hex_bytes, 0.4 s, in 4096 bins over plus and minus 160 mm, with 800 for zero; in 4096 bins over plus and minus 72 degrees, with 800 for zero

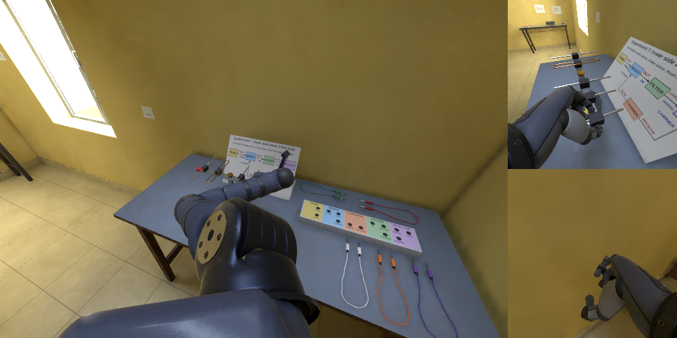R 439 566 -333, 65 71 28, 39 0 -92, 25, tips 16 19 107, 16 74 107, 6 44 74, -10 41 66, -22 39 59. L 48 555 652, 20 82 53, 93 0 -36, 17, tips 15 -24 124, 15 -69 126, 7 -43 70, -10 -41 60, -22 -40 54. Base. Head 82 36. Camera 768, 0 59 81, 100 0 0

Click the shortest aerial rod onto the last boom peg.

800800800800800800BCB80080080080080080080080080080080080080080080081D80C7DB7FA7E080ED3480080080080080080080180380F80280C84B80480E83A800800800800800
